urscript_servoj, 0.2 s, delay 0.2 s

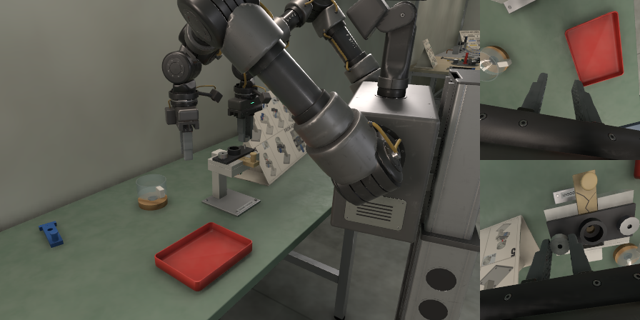R joints 144 6 -127 113 -42 39 -151, 442 -76 211, 0 0 -100, 24 97 0, 25. L joints 141 17 -128 105 -59 42 -147, 497 173 239, 0 0 -100, -65 76 0, 37. Torso joints 614. Camera 40 915 570, 36 -85 -38, -92 -39 0
servoj([2.5118, 0.1034, -2.2202, 1.9648, -0.7339, 0.6848, -2.6281]) # right
rq_move(197) # right
servoj([2.4667, 0.2984, -2.2385, 1.8248, -1.0267, 0.7327, -2.5699]) # left
rq_move(169) # left
set_torso([0.614])

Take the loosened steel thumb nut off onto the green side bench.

servoj([2.5670, 0.0923, -2.0695, 2.1721, -0.6842, 0.6198, -2.3132]) # right
rq_move(219) # right
servoj([2.4659, 0.2968, -2.2399, 1.8205, -1.0271, 0.7348, -2.5730]) # left
